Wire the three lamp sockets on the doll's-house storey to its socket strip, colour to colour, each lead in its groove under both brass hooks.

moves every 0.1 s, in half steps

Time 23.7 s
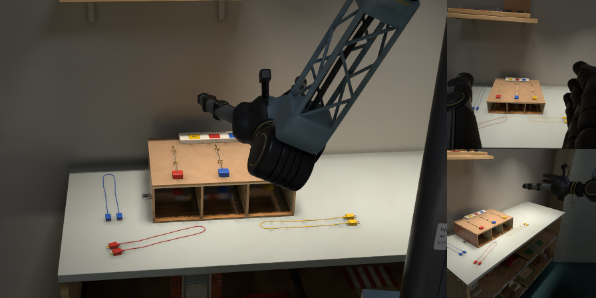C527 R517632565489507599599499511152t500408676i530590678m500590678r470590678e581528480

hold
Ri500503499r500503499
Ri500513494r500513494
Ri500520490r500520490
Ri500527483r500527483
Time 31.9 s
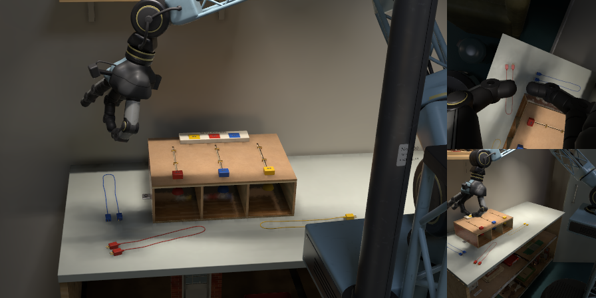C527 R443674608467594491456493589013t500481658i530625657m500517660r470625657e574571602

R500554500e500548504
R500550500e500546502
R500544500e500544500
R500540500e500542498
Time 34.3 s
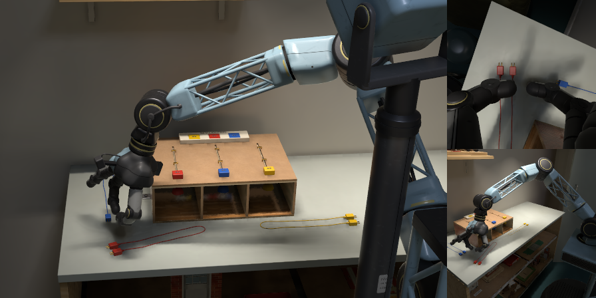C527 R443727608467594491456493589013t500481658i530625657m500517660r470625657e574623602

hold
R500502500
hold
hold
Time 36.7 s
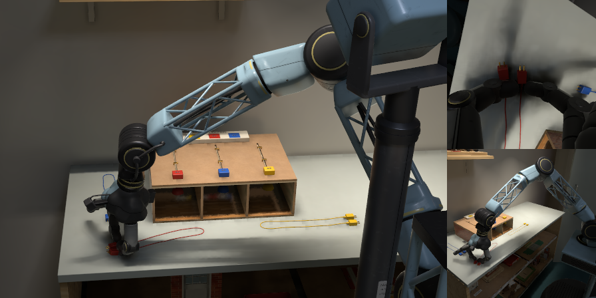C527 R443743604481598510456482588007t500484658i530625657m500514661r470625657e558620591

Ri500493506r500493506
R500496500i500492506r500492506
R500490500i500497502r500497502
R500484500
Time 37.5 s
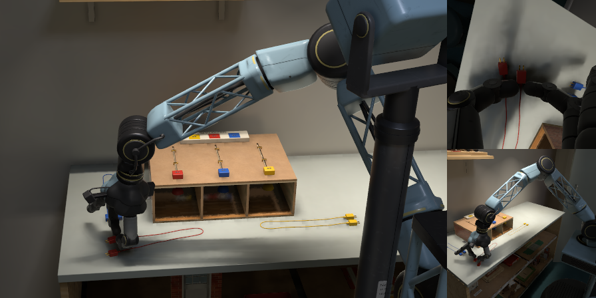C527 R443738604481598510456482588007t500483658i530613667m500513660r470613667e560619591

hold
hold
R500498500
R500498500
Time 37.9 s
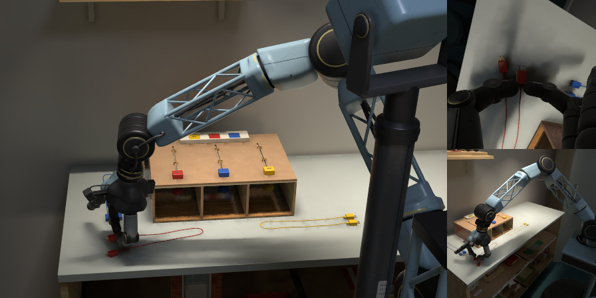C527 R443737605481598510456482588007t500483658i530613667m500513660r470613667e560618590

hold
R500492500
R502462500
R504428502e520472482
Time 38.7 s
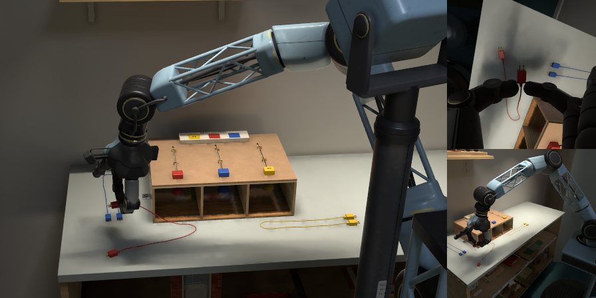C527 R446716606482598511463483591007t500483658i530613667m500513660r470613667e567609583

R544466528490576497500e510468461
R546482528492578497500e505474464
R550492529494578497500m500496498e503476468
R550498527496576498500t500503498i500502498r500502498e501478470
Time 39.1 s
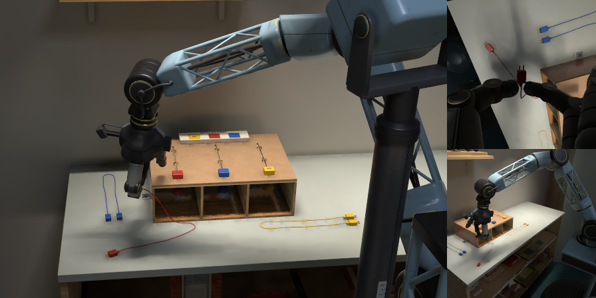C527 R456709613491599513521490597007t500483658i530613667m500513660r470613667e569603576

R550500529496576498500i500501499r500501499e499480472
R550500529498578498500
R550500529500578498500
R549500531502576500500
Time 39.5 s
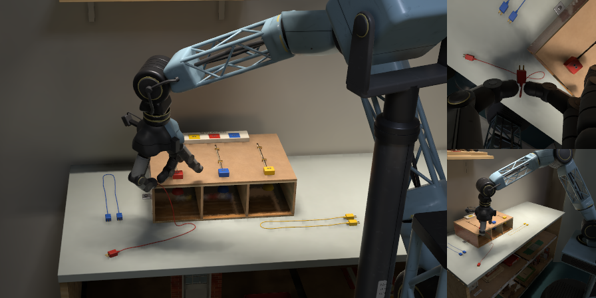C527 R467709619499599514570491571007t500483658i530610669m500514660r470610669e569599570

R547500533504576500500
R543500534504574500500
R535500529504566498500
R530500527504554498500
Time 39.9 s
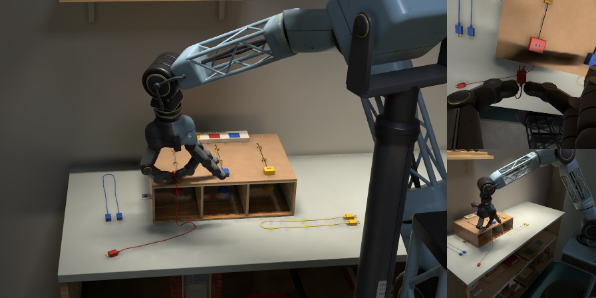C527 R476709625506599515596490527007t500483658i530610669m500514660r470610669e568598568

R517500514502530498500
R508500505502510500500
hold
Rt500502499i500505496m500497499r500505496
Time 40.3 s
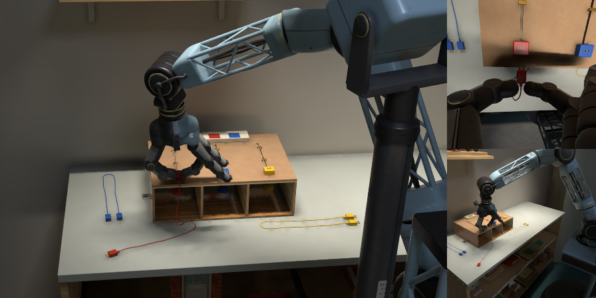C527 R478709627508598515599490513007t500483658i530610669m500514660r470610669e568597567

R500504502496500498500
R497518512479502492500i500506496r500506496e472534538
R496532520463504487500e452556560
R496530522471502489500e463550553
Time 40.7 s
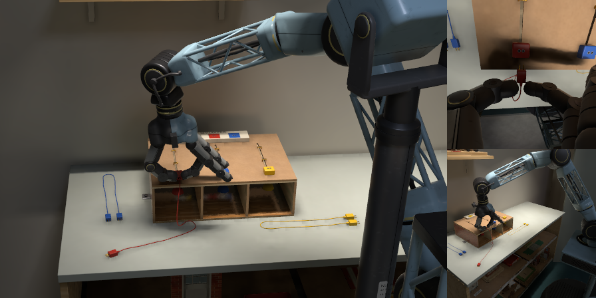C527 R478712629513599502598487513007t500484658i530613667m500513660r470613667e563603573

R497512512e487528533
R501498506498500500500e504512518
R499498506e511506515
R499498506500502504500e515504513
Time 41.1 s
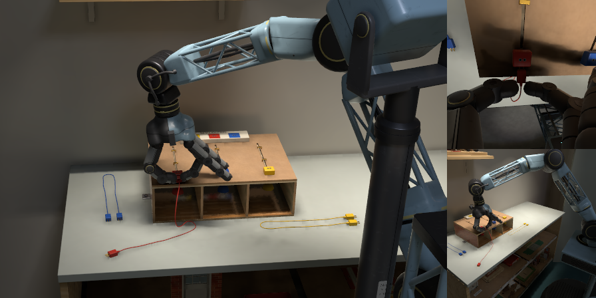C527 R478714631515599497598485514007t500484658i530614666m500513660r470614666e562607579

R500492504501500506500e521498508
R501492506501500508500e525496508
R500492504501500508500e525496508
R502492504501500508500e525498508
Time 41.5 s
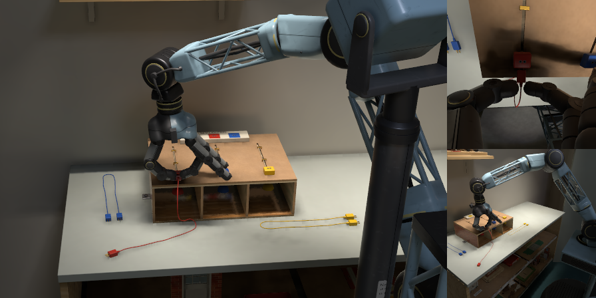C527 R477712632510599498599490513006t500484658i530614666m500513660r470614666e566607581

R501492506501500508500e525498508
R501492506501500508500e525498510
R501494506501500508500e525500510
R501494506501500508500e525500510
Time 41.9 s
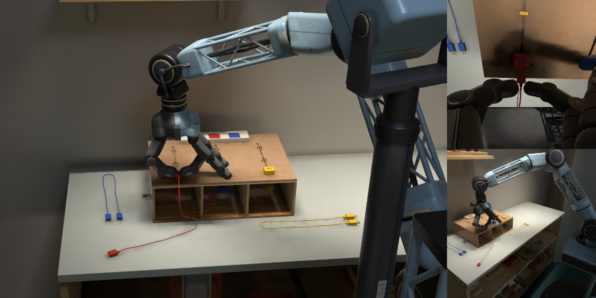C527 R477711633505600499599495514006t500484658i530614666m500513660r470614666e571607582

R501494508501500508500e523502510
R501494508501500506500e521502512
R501496508502500504500e515506511
Re509504507
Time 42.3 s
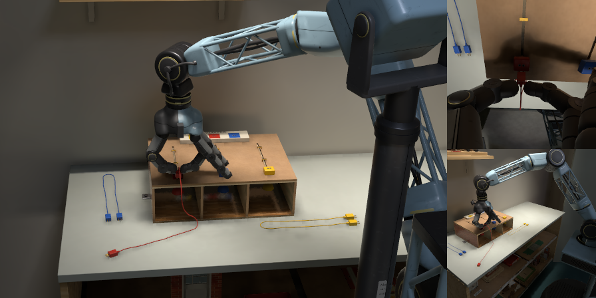C527 R477710635501600500599499513006t500484658i530614666m500513660r470614666e576607585

hold
R500494496e504500504
R500488496e509502507
R500484496e511502507
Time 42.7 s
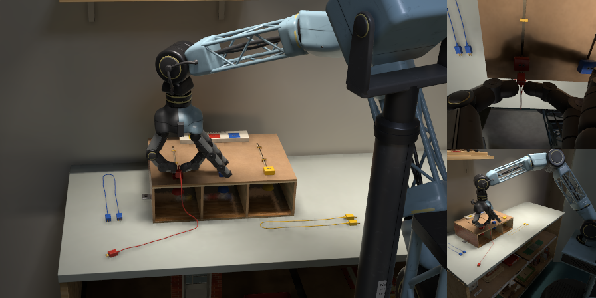C527 R477709634500600500599500514006t500484658i530614666m500513660r470614666e577607586

R500484498e509504507
R500490498e506502505
Re502502502
hold
hold
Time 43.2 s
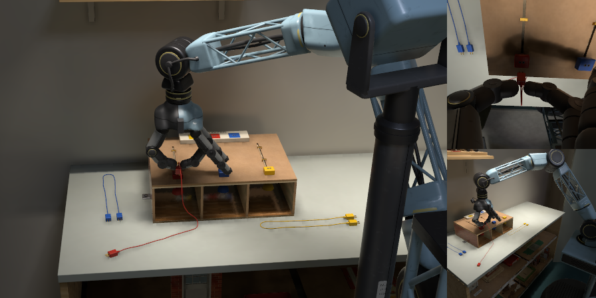C527 R477707634500600500599500514006t500484658i530614666m500513660r470614666e578608586

R502496502
R499494506
R499494514
R498498520
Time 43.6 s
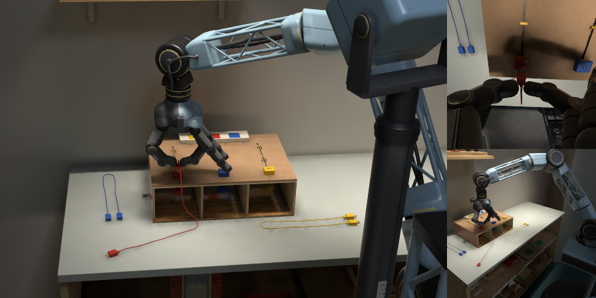C527 R477706636500600500599500513006t500484658i530614666m500513660r470614666e578608587

R498502520
R498504518
hold
R500502504
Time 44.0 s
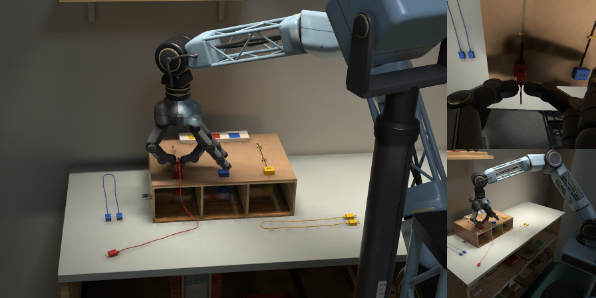C527 R477706639500600500599500514006t500484658i530614666m500513660r470614666e577610589

R500502498502500500500
R500504498
R500502498
R500502498
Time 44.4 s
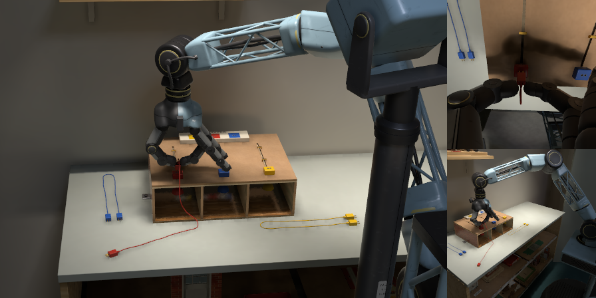C527 R477707639500600500599500513006t500484658i530614666m500513660r470614666e577610589

R500502500
hold
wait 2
R500500498m500496498
R500500496
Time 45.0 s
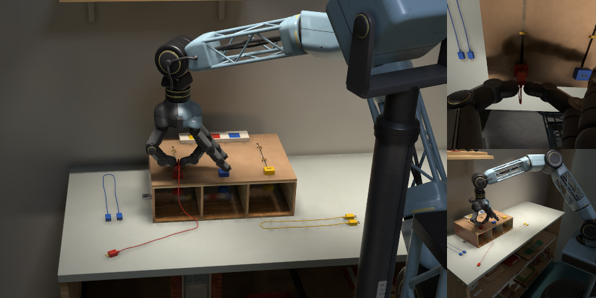C527 R477707639500600500599500513006t500484658i530614666m500513660r470614666e577610589

hold
R502500496
R502500496
hold
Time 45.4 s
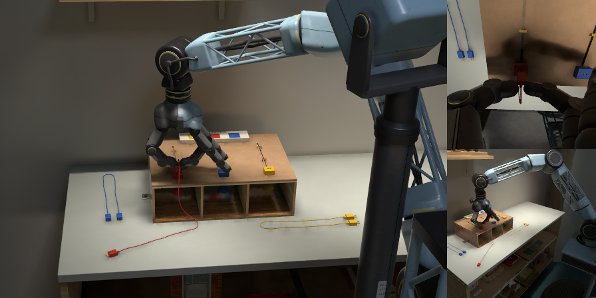C527 R477707638500600500599500513006t500483658i530614666m500513660r470614666e578610588

hold
hold
R500500502
R500500504
hold
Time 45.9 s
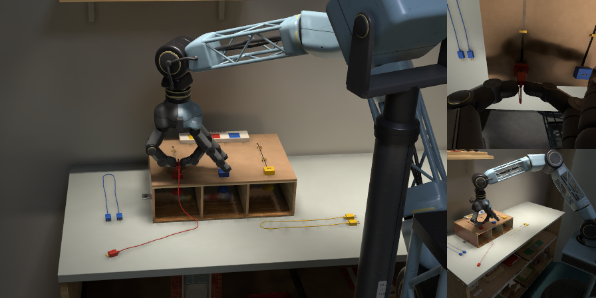C527 R477707638500600500599500514006t500483658i530614666m500513660r470614666e577610589

hold
hold
R500500498
R500500496
hold
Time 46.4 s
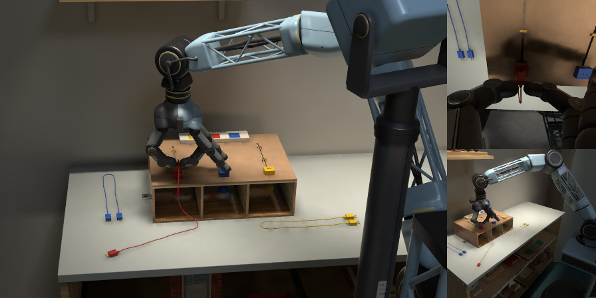C527 R477707638500600500599500514006t500483658i530614666m500513660r470614666e577610589

R500502498
hold
R500504500
hold
hold
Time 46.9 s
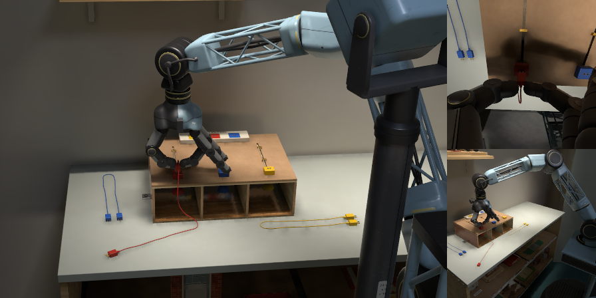C527 R477708638500600500599500514006t500483658i530614666m500513660r470614666e577610589

hold
R500500504502502500500
R499500508504502502500
R499502508506502503500
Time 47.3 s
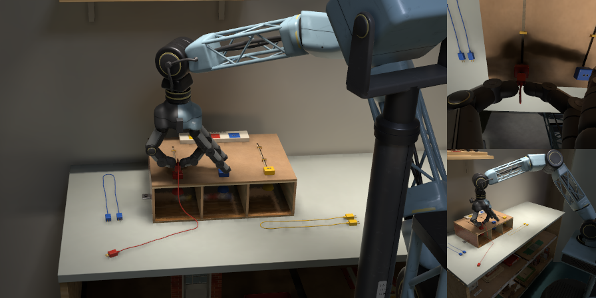C527 R476708639499600502599500513006t500483658i530614666m500513660r470614666e577610588

R500504504506500501500
R500504504506500501500
R500506504506500501500t500503499m500496498
R499506506508500501500i500501499r500501499
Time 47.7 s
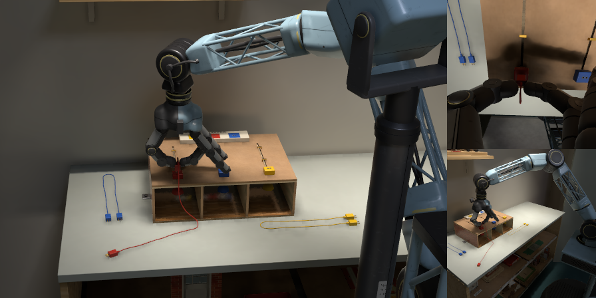C527 R476708639499600507599500513007t500483658i530614666m500513660r470614666e578608587

R500508504508500501500
R500508504506500501500i500500499r500500499
R501508506506500501500
R499510506
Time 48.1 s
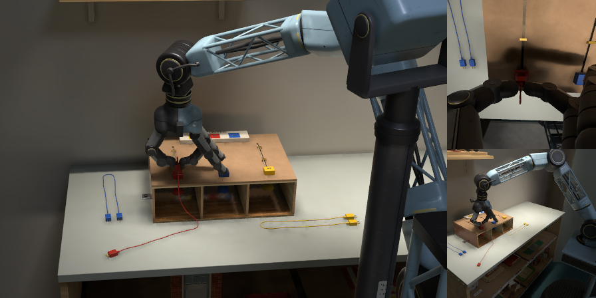C527 R476708640498599511599500513007t500483658i530609670m500513659r470609670e578607585

R500510502
hold
R502510502
hold
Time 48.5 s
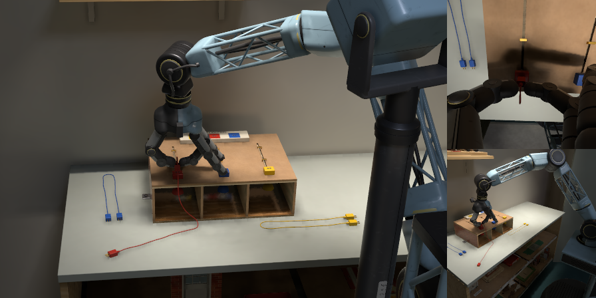C527 R476708640498599512599500513007t500483658i530608670m500514659r470608670e578607585

hold
R502512502t500504499i500507495m500494499r500507495
R502516502i500508494r500508494
R502518502i500508494r500508494
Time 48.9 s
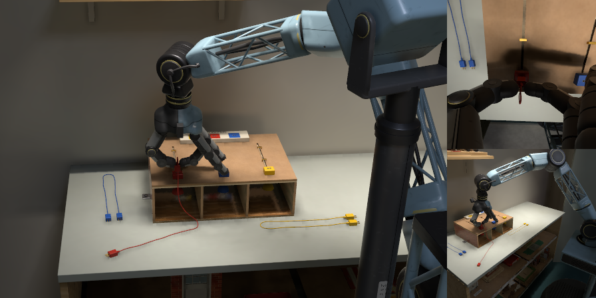C527 R476709640498599512599500513007t500483658i530611668m500514659r470611668e578607585

R500520502i500507495r500507495
R500516500
R500520500i500505496m500494498r500505496
R500522500
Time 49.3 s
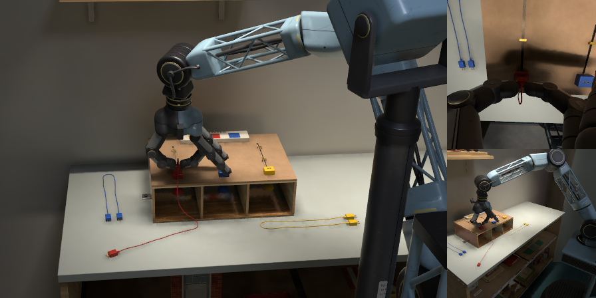C527 R476710640498599512599501513007t500484657i530617663m500514659r470617663e578607585

R500524500
R500526500
R502528500
hold
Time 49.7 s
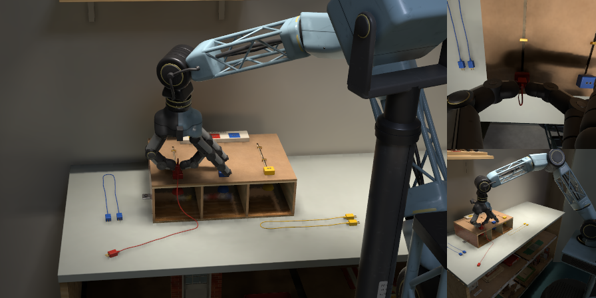C527 R476711640498599512599501513008t500484656i530618663m500515659r470618663e577607586

hold
Rt500504499i500499501m500491497r500499501
hold
Ri500498501m500493498r500498501
R500502500t500501500i500499500m500498500r500499500
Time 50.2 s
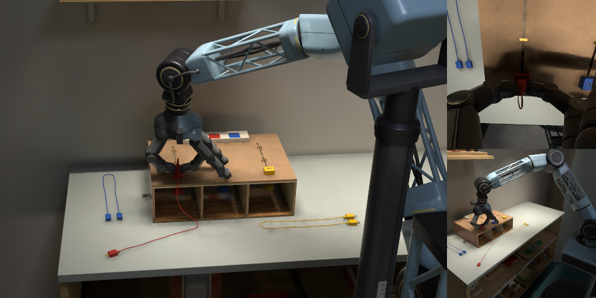C527 R476713640498599511599500513009t500483657i530617664m500515660r470617664e577608586

R500498500t500499500i500501499m500500501r500501499
R500494500m500501500
R500488500m500499500
R500470500m500500499
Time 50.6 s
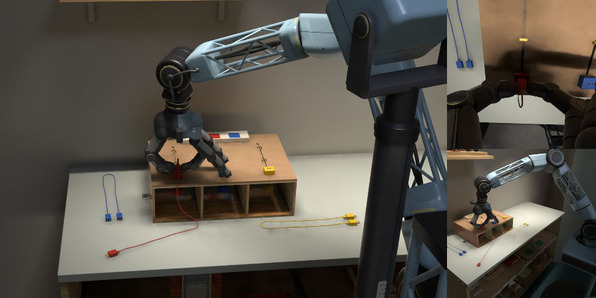C527 R476712640498599511599500513012t500482658i530618663m500517661r470618663e577608586

R502450500t500499500m500500499
R500440500t500499500i500501500r500501500
R496444496500496500500i500503497m500501500r500503497
R479464472500478496500i500504496r500504496
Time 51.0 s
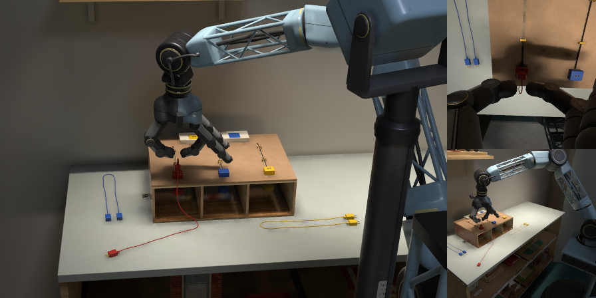C527 R476701640498599512599500514012t500481658i530619662m500517660r470619662e579605583

R461486444501454494500i500505496r500505496
R439500420501434492500i500503497r500503497e472504497
R432502409501424490500i500503497r500503497
R427500401501420490500i500505496r500505496
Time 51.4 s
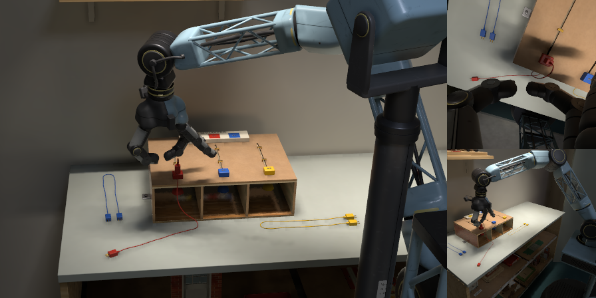C527 R465699626499599512585495553013t500481658i530617663m500517660r470617663e574606582

R429508405501418490500i500507494r500507494
R441532420501418490500
R454560435501418490500i500505496r500505496
R466586453499420490500
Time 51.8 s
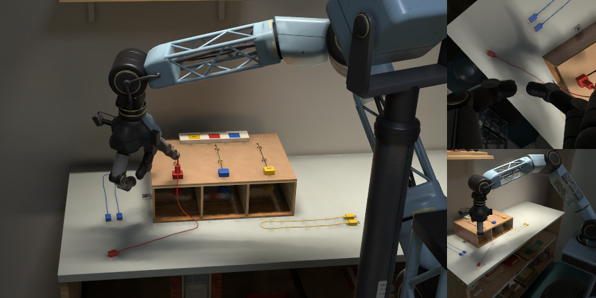C527 R453705609500599512541489591013t500481658i530623659m500517660r470623659e565612586

R471600461499420490500e466554541
R475610468499418490500e464560541
R477612470499420492500
R481602472499428492500
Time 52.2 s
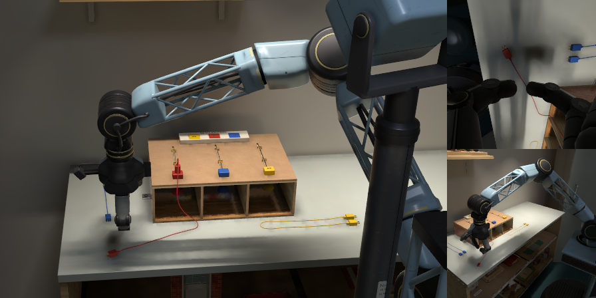C527 R447727601501599511483489598013t500481658i530625657m500517660r470625657e558625595

R484584478501442494500
R491548485500466498500
R499518494500486500500
hold
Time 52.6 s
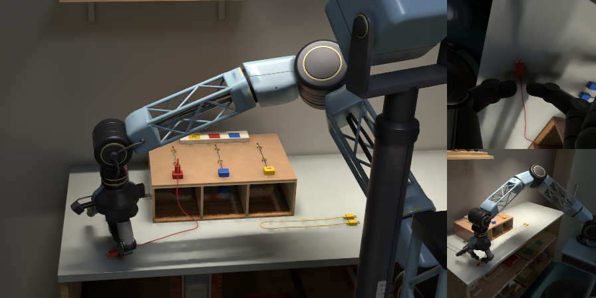C527 R445738598501599511456490589013t500481658i530625657m500517660r470625657e554632599

hold
R500512502500492500500
R498524500500484502500
R494526497500484502500
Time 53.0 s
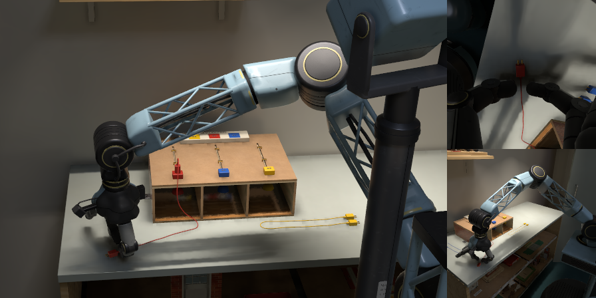C527 R445741598499599511451490586013t500481658i530625657m500517660r470625657e554634600

R491516493502490500500
hold
hold
hold
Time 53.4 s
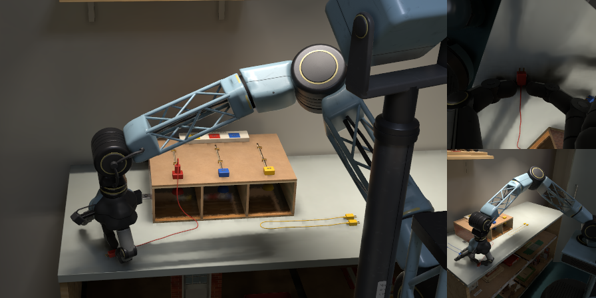C527 R443743597499599512447489584013t500481658i530625657m500517660r470625657e553635600

Rt500502500m500498500
Rt500505500m500495500
R500500500
Rt500504500m500495500
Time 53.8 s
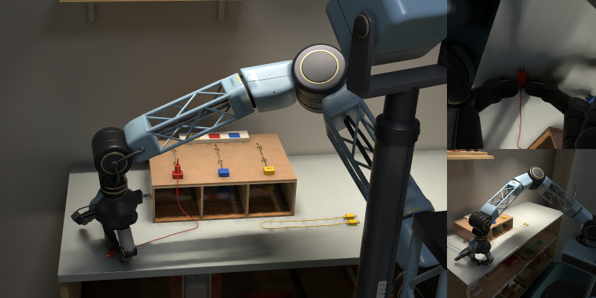C527 R444743597499599512447489584007t500484658i530625657m500515661r470625657e553635601

Rt500500499i500499501m500498498r500499501
Rt500501498i500495505m500496497r500495505
Ri500493506r500493506
R500496500t500503499i500492506m500496499r500492506
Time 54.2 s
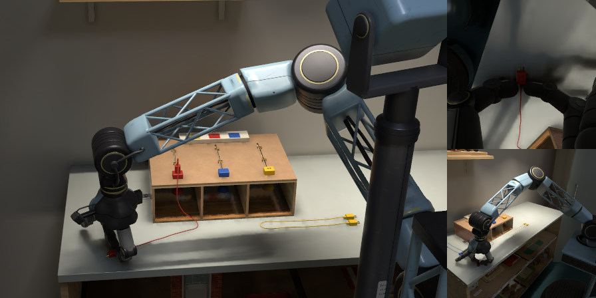C527 R444743597499599512447489584007t500483657i530618663m500514659r470618663e553635601

R500490500i500495504r500495504
R500484500t500502499m500497499
R502478500
R500474500i500504497r500504497
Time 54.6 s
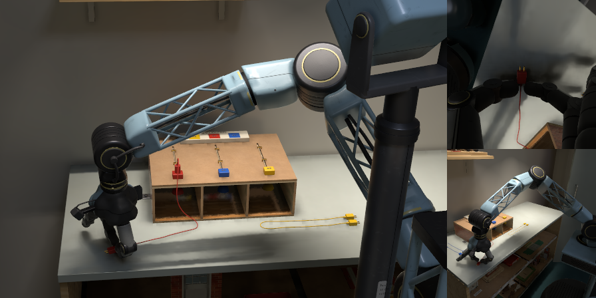C527 R444739597499599512447489584007t500484658i530613667m500514660r470613667e553634600

R500472500
R500482500
hold
R500500500
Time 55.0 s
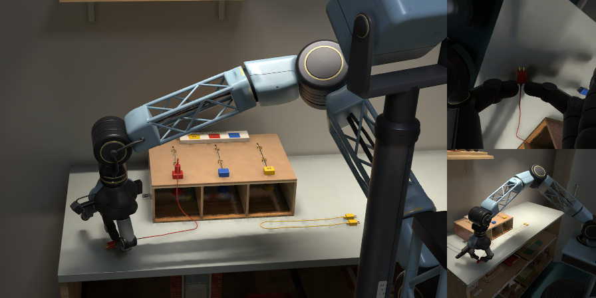C527 R444736597499599512447489584007t500484658i530616665m500514660r470616665e554632599

hold
R500494500500504500500
R502474500500522502500
R502450502500544504500
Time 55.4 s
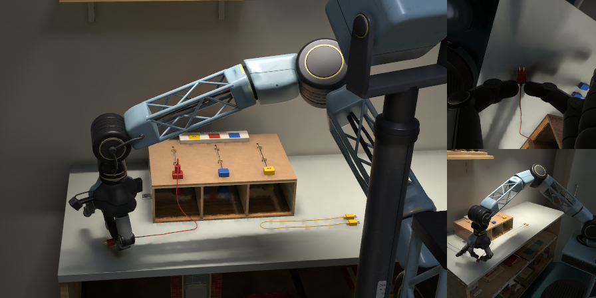C527 R444733597499599512456489589007t500484658i530616665m500514660r470616665e554631599

R507430509500562504500
R511420515500572504500e510446459
R514416519501578506500
R516416518501578506500
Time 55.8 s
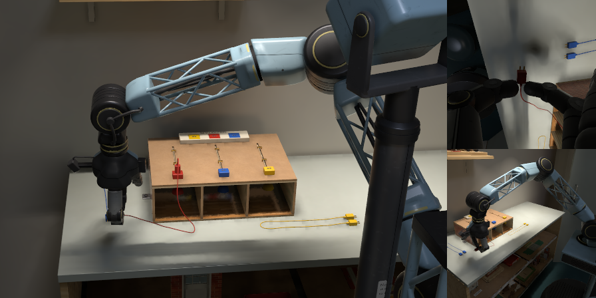C527 R446717600501599513506487599007t500484658i530616665m500514660r470616665e557621591

R518420522502578504500t500502499
R521424528502578504500i500499500m500496498r500499500
R527436535504578504500i500499501r500499501
R536454544504578504500t500503499
